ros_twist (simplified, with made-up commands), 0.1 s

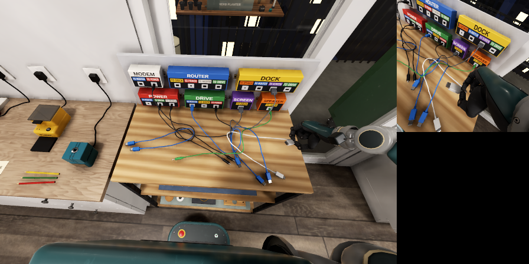R 425 -331 145, -6 31 -95, 98 22 1, 0, tips 17 37 107, 19 52 108, 7 45 62, -10 43 56, -22 42 51. Base. Head 3 57. Camera 121 -2 666, 54 3 -84, 5 -100 0

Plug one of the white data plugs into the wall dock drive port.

twist: {linear: {x: 0.036, y: -0.010, z: 0.028}, angular: {x: -0.04, y: -0.04, z: -0.75}}
gripper: {position: 0.000}
thumb: {thumb_x: 0.000, thumb_y: 0.000, thumb_z: 0.000}
index: {index_x: 0.000, index_y: 0.000, index_z: 0.000}
middle: {middle_x: 0.000, middle_y: 0.000, middle_z: 0.000}
ring: {ring_x: 0.000, ring_y: 0.000, ring_z: 0.000}
little: {little_x: 0.000, little_y: 0.000, little_z: 0.000}
cmd_vel: {linear: {x: 0.000, y: 0.000}, angular: {z: 0.00}}
head: {pan: 0.00, tilt: 0.00}
